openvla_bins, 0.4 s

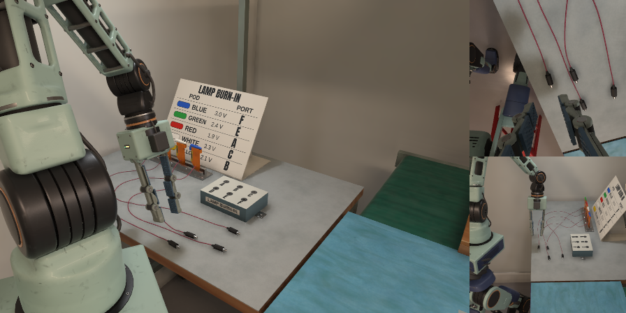R -149 110 812, 22 95 22, 63 -31 71, 35. Camera 554, 2 -90 -43

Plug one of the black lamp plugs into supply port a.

128 132 128 128 128 128 65
